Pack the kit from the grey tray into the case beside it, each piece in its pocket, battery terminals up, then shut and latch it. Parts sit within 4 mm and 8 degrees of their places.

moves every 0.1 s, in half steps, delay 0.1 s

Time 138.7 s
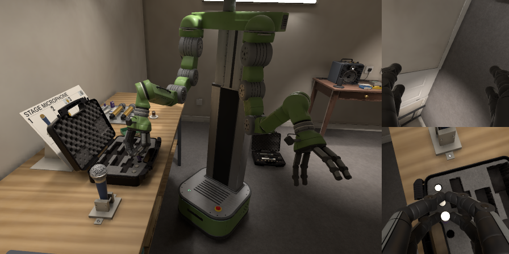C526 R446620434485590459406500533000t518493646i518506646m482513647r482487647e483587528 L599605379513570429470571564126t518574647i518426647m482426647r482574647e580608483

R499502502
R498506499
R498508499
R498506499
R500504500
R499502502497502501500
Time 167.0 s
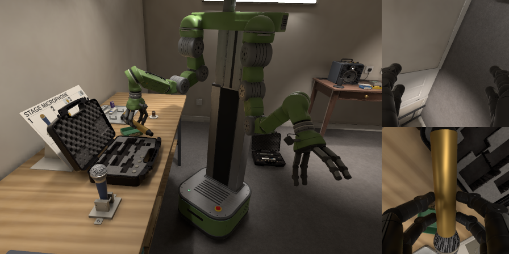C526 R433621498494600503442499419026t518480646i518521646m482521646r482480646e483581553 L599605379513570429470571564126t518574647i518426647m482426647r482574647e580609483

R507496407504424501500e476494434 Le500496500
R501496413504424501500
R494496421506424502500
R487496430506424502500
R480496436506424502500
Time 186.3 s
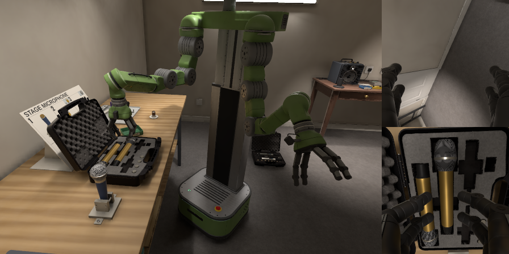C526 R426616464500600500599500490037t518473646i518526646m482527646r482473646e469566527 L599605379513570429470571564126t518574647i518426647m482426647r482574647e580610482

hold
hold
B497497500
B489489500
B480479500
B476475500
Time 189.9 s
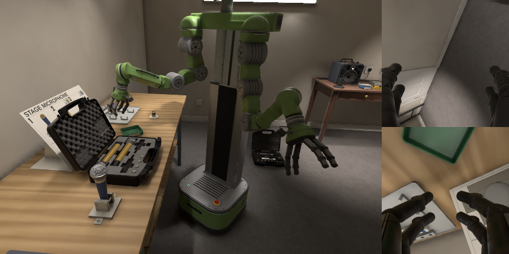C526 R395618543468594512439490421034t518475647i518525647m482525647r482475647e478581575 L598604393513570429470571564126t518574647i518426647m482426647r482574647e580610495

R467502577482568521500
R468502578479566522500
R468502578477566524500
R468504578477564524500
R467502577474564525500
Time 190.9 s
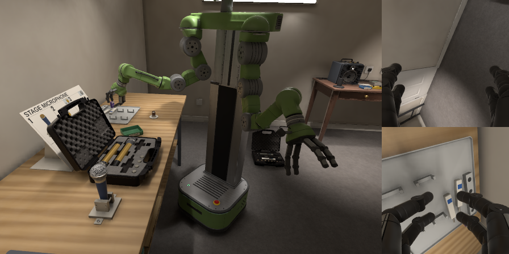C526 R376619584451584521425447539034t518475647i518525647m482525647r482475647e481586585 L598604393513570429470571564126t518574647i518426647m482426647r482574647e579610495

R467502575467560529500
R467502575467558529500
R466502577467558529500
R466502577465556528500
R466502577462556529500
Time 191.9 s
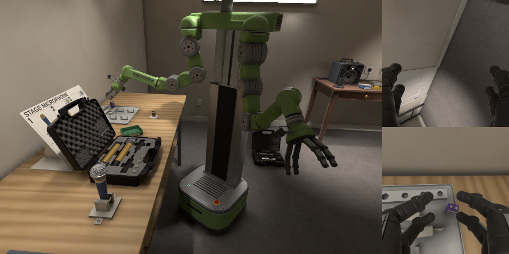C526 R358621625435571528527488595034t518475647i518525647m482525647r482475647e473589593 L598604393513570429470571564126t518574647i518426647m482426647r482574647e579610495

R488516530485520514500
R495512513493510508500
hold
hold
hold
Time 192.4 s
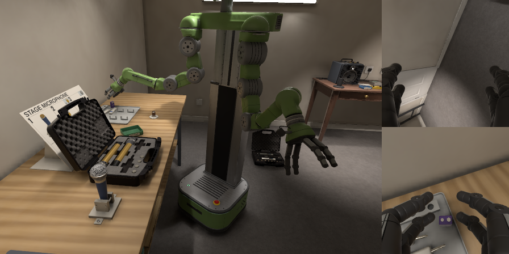C526 R355623630433568530541500591034t518475647i518525647m482525647r482475647e472589594 L598604393513570429470571564126t518574647i518426647m482426647r482574647e579610495

hold
R500512500
R498524499
R500534500
R500536500
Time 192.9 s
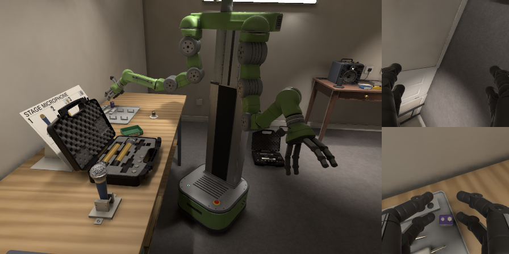C526 R355628630433568530540500591034t518475647i518525647m482525647r482475647e472591594 L598604393513570429470571564126t518574647i518426647m482426647r482574647e579610495

R502532501
R502524501
R502512501
hold
hold
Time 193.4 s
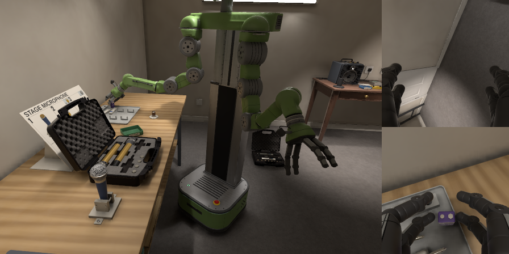C526 R355633630433568530540500591034t518475647i518525647m482525647r482475647e472592594 L598604393513570429470571564126t518574647i518426647m482426647r482574647e579610495

Rt500503500i500497500m500497500r500503500
Rt500505500i500495500m500495500r500506500
Rt500505500i500495500m500495500
Rt500505500i500495500m500495500r500506500
Rt500505500i500495500m500495500r500506500
Rt500501499i500498499m500497499r500503499
R502500501t500504498i500494498m500492497r500509497
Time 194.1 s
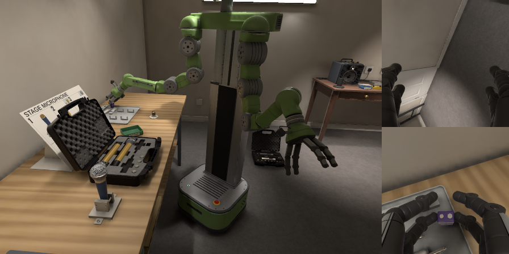C526 R355633630433568530540500591018t518483647i518517647m482520647r482481648e472592594 L598604393513570429470571564126t518574647i518426647m482426647r482574647e579610495

Rt500508497i500488495m500485494r500515494
Rt500510496i500485494m500481492r500519492
hold
Ri500495498
Rt500499500i500501500m500486495r500514494
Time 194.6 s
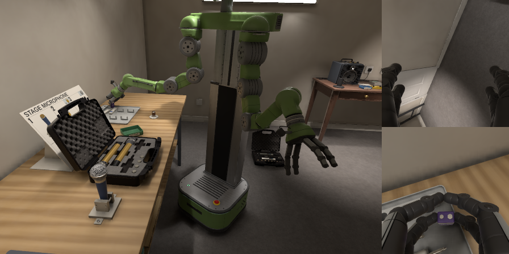C526 R355633630433568530540500591000t518491643i518505641m482519646r482482646e472592594 L598604393513570429470571564126t518574647i518426647m482426647r482574647e579610495

Rt500493503i500510504m500496499r500504499
Rt500493503
Rt500499500i500502501m500489496r500511496
Rt500507497i500491496m500482493r500518493
Rt500508497i500489495m500481493r500519493
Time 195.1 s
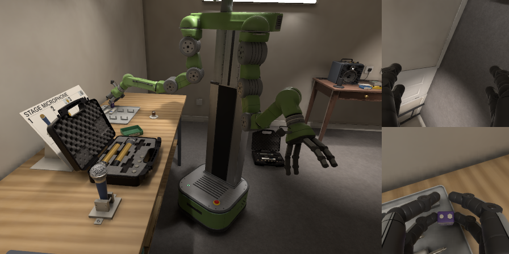C526 R355633630433568530540500591008t518487644i518511644m482519646r482481646e472592594 L598604393513570429470571564126t518574647i518426647m482426647r482574647e579610495

hold
Rt500502499i500497499
Rt500495502i500506503m500491498r500509497
Rt500492503i500510504m500496499r500505499
Rt500495502i500506503m500493498r500508498
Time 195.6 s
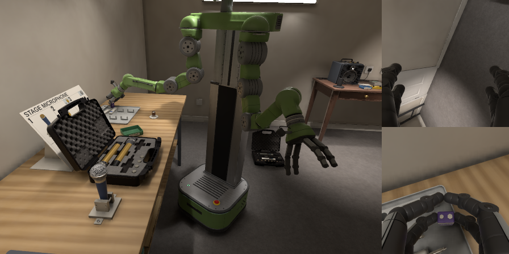C526 R355633630433568530540500591006t518487644i518509644m482520647r482481647e472592594 L598604393513570429470571564126t518574647i518426647m482426647r482574647e579610495

Rt500503499i500496498m500485495r500515495
Rt500508497i500489495m500481493r500519493
Rt500507497
Ri500495498
Rt500499500i500501501m500486495r500514495
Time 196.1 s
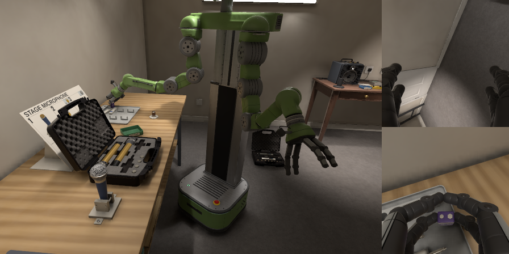C526 R355633630433568530540500591000t518491643i518505641m482519646r482482647e472592594 L598604393513570429470571564126t518574647i518426647m482426647r482574647e579610495

Rt500493503i500510504m500495499r500504499
hold
Rt500499500i500502500m500489496r500511496
Rt500507497i500491496m500482493r500518493
R502496501t500508496i500489495m500481492r500519492
R502476501t500505498m500482493
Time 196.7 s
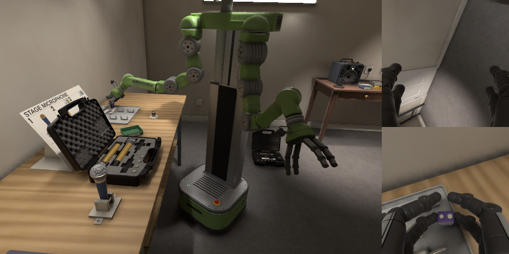C526 R355633630433568530540500591000t518490643i518507642m482519646r482482647e472592594 L598604393513570429470571564126t518574647i518426647m482426647r482574647e579610495

R502452501i500497499
R501422496503496497500t500495502i500506503m500491497r500509497
R502408488511488493500t500493503i500510504m500496499r500505499
R504432470525472488500t500495502i500507503m500493498r500508498
R506470453539456480500t500503499i500496498m500485495r500515495
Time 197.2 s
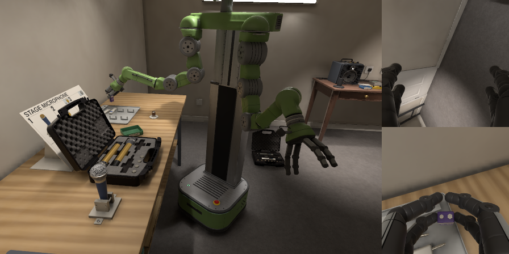C526 R355617628433568530534493594009t518486645i518511644m482520647r482481647e472587593 L598604393513570429470571564126t518574647i518426647m482426647r482574647e579610495

R508492446547450476500t500508497i500489495m500481493r500519492
R509496444548448477500t500507497
R509498444547448476500i500495498
R508498446546450478500t500499500i500501501m500486495r500514495
R511498445546448478500t500492503i500510504m500495499r500504499
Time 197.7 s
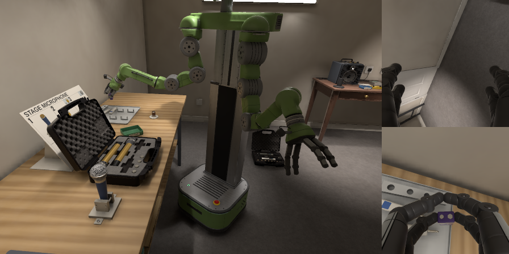C526 R357615613435570529485451586000t518492643i518505641m482519646r482482646e474588589 L598604393513570429470571564126t518574647i518426647m482426647r482574647e579610495

R515500444545448475500
R517498445544448477500t500499500i500502500m500489496r500511496
R519500445544446477500t500508497i500491496m500482493r500518493
R520498443546446478500i500489495m500481492r500519492
R520498443546448478500t500505498m500482493
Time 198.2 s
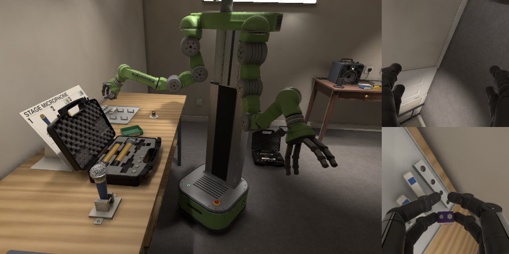C526 R362615598436572527440431540000t518490643i518507642m482519646r482481646e477588586 L598604393513570429470571564126t518574647i518426647m482426647r482574647e579610495

R520500443544448477500i500497499
R520500443544446477500t500496501i500506502m500491497r500509497
R522500444544446477500t500492503i500510504m500496499r500505499
R526498445544446477500t500495502i500507503m500493498r500508498
R526498443543446479500t500503499i500496499m500486495r500515495
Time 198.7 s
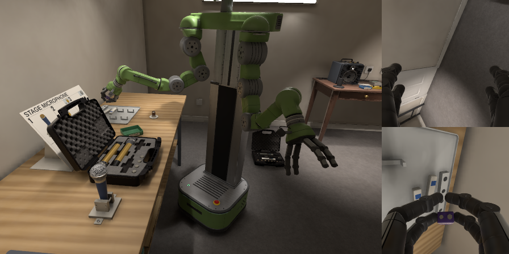C526 R367615582437573526422442477009t518486645i518511644m482519646r482481647e480588582 L598604393513570429470571564126t518574647i518426647m482426647r482574647e579610495

R528500444543446479500t500508497i500489496m500481493r500519493
R530500445543446479500i500490496
R530498445543446479500m500482493
R529498442543444479500t500499500i500501500m500486495r500515495
R529500442541444479500t500493503i500510504m500496499r500505499
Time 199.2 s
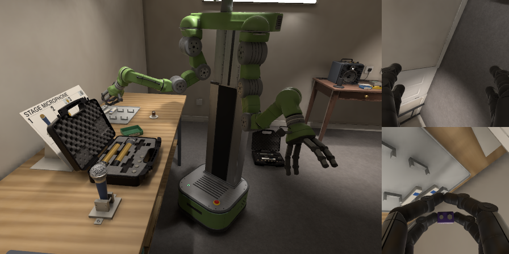C526 R375615566438575525441477423000t518491643i518505642m482519646r482481646e482587580 L598604393513570429470571564126t518574647i518426647m482426647r482574647e579610495

R531500443541446479500
R533498444543446479500t500499500i500502500m500489496r500511496
R535498442543444481500t500507497i500491496m500482493r500518493
R537500443541444480500i500489495m500481493r500519492
R540500442541444479500t500505498m500482493
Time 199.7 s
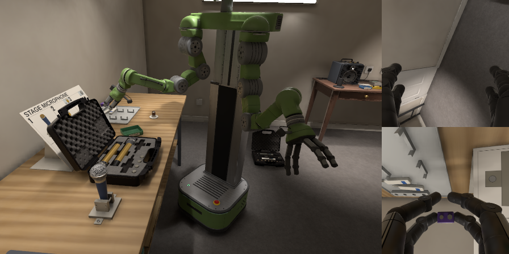C526 R384615550440576524487521403000t518490643i518507642m482519646r482481647e484586576 L598605393513570429470571564126t518574647i518426647m482426647r482574647e579610495

R541498442541444479500t500502499i500497499 L501498503
R541498442541442480500t500496501i500506502m500491497r500509497
R539500444541442480500t500493503i500510504m500496499r500505499
R539500444541444480500t500495502i500507503m500493498r500508498
R541498442541444480500t500503499i500496499m500485495r500515495
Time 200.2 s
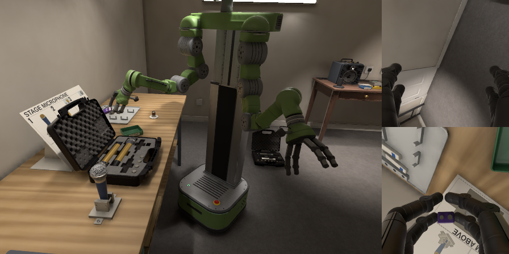C526 R395615534442578523541553426008t518487645i518511644m482520646r482481647e485585572 L598604393513570429470571564126t518574647i518426647m482426647r482574647e579610495

R544498441541442480500t500508497i500489495m500481493r500519492
R546500442538442482500
R548498443538442482500
R550498441540442482500t500499500i500501501m500486495r500514495
R548498441538442482500t500492503i500510504m500495499r500504499
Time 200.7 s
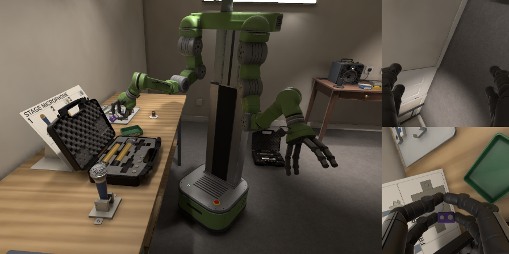C526 R407615518443579522577561482000t518492643i518505641m482519646r482482646e486582566 L598605393513570429470571564126t518574647i518426647m482426647r482574647e580610495

R548500441538442482500
R550500441538442482500t500499500i500502500m500489496r500511496
R552500442538442482500t500507497i500491496m500482493r500518493
R552498442538440482500t500508496i500489495m500481492r500519492
R554498443538440482500t500505498r500518493
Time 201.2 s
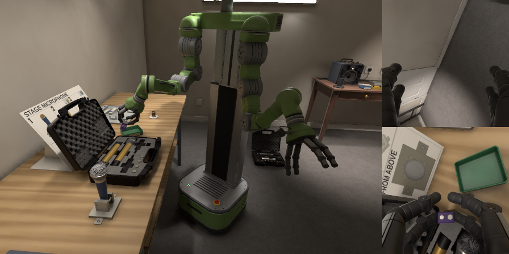C526 R420615502445581521578542546001t518490643i518507642m482519646r482482646e487579557 L598605393513570429470571564126t518574647i518426647m482426647r482574647e579610495

R558498442538440482500i500497499m500482493
R557498446535444485500t500496502i500506503m500491497r500509497
R537500466520464490500t500493503i500510504m500495499r500504499
Rt500495502i500507503m500492498r500507498
Rt500503499i500496498m500485495r500515495
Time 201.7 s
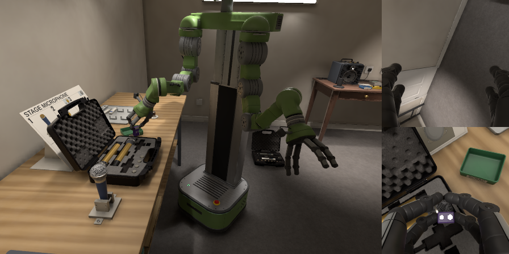C526 R433615489446582520553515584008t518487645i518511644m482520646r482481647e489577550 L599605392513570429470570564126t518574647i518426647m482426647r482574647e579610495

Rt500508497i500489495m500481493r500519493
R499498502
Ri500495498
R513498488508486496500t500499500i500501501m500486495r500514495
R538498465523462489500t500492503i500510504m500495499r500504499
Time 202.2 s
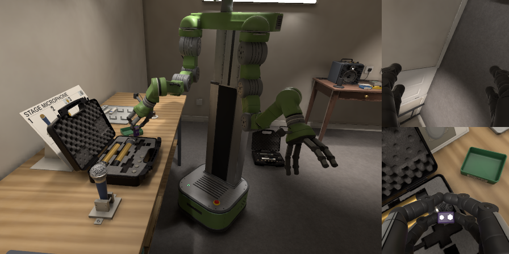C526 R433615489446582519552515584000t518492643i518505641m482519646r482482646e489577549 L598605393513570429470571564126t518574647i518426647m482426647r482574647e580610495

R555500447532448486500
R557504446534446487500t500499500i500502500m500489496r500511496
R544514458527456488500t500507497i500491496m500482493r500518493
R525524477515474493500t500509496i500489495m500481492r500519492
R512524491506488496500t500505498m500482493
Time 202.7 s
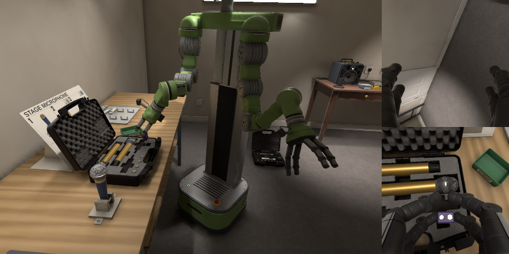C526 R445617476447583519514486598001t518490643i518507642m482519646r482482646e492574540 L599605392513570429470570564126t518574647i518426647m482426647r482574647e579610495

Ri500497499m500482493
R501502503t500496502i500506503m500491497r500509497
Rt500493503i500510504m500496499r500504499
Rt500495502i500507503m500493498r500507498
R499498502t500503499i500496498m500485495r500515495
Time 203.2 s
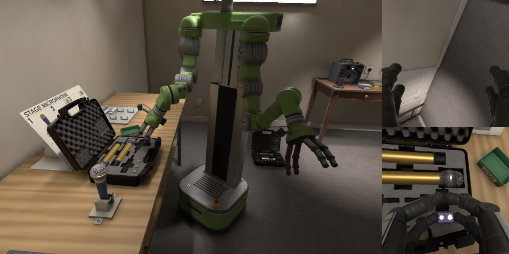C526 R446620475447583519511484598008t518487645i518511644m482520646r482481647e492575540 L598605393513570429470571564126t518574647i518426647m482426647r482574647e579610495

R497500501t500508497i500489496m500481493r500519493
R497502503500498500500t500507497i500490496
R497504503t500503498i500495498
R495506502t500499500i500501500m500486495r500514495
R496504501t500492503i500510504m500496499r500505499
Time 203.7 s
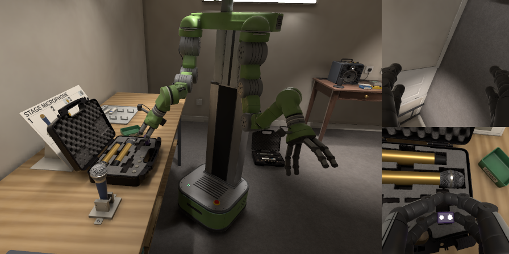C526 R446621475447583518510484598000t518491643i518505642m482519646r482482646e492575540 L598605393513570429470571564126t518574647i518426647m482426647r482574647e579610495

R496504499
R500504500497500503500t500499500i500502500m500489496r500511496
R503508503495500509500t500508497i500491496m500482493r500518493
R510510508490498516500i500489495m500481493r500518493
R513512511488498523500t500505498
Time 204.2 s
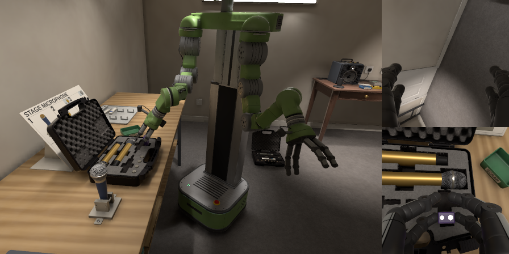C526 R446622475444581516510487599000t518490643i518507642m482520646r482483646e493578542 L599605393513570429470571564126t518574647i518426647m482426647r482574647e579610495

R514516514487498525500
R515522512488498523500t500496501i500506502m500490497r500508497
R511526510490498518500t500492503i500510504m500495499r500503500
R506528506t500495502i500507503m500492498r500506498
R501526504499500504500t500503499i500496499m500485495r500514495
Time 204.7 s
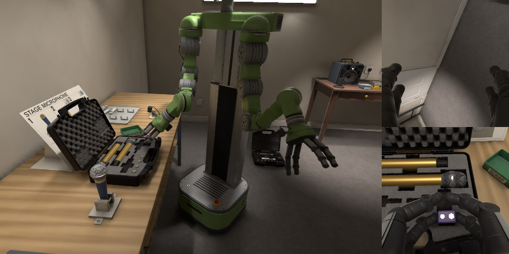C526 R449625476429571507510500600009t518486645i518511644m482520646r482481646e498585549 L598605393513570429470571564126t518574647i518426647m482426647r482574647e579610495

R499520504t500508497i500489495m500481493r500519493
R501516504t500507497
Ri500495498r500517494
Rt500499500i500501501m500485495r500513496
Rt500492503i500510504m500495499r500504500
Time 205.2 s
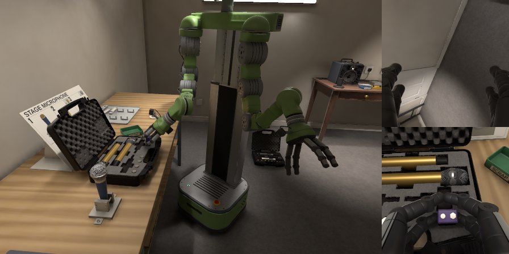C526 R449627476429570507510501599000t518492643i518505641m482520646r482483645e498585549 L599604393513570429470571564126t518574647i518426647m482426647r482574647e579610495

hold
R499504504t500499500i500501500m500488496r500511496
R499488504t500508497i500490496m500481494r500518493
R502482505499500504500i500489495m500481493
R507484505496502511500i500493497r500518493
